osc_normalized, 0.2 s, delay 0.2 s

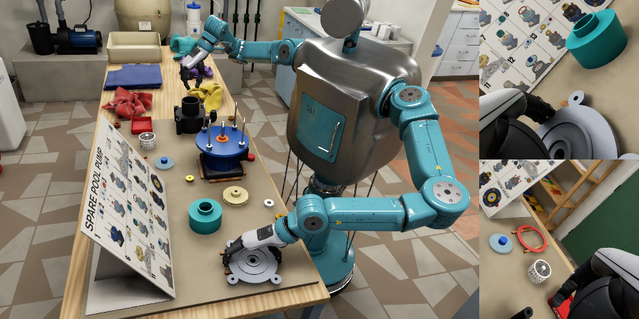R 426 -389 214, -1 0 -100, 100 0 -1, 10, tips 15 29 124, 16 65 125, 6 43 74. L 588 250 24, 5 -4 -100, -86 50 -6, 96, tips 16 23 117, 22 -110 121, 3 -111 123. Base. Camera 954 649 735, -48 -65 -59, -83 55 7

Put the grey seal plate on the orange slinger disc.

[0.000, 0.000, 0.000, 0.000, 0.000, 0.000, 0.79, 0.000, 0.000, 0.000, 0.000, 0.000, 0.000, 0.000, 0.000, 0.000, -0.001, 0.000, 0.017, 0.000, 0.000, 0.000, -1.00, 0.000, 0.000, 0.000, 0.003, 0.007, 0.002, 0.000, 0.000, 0.000, 0.000, 0.000, 0.000]
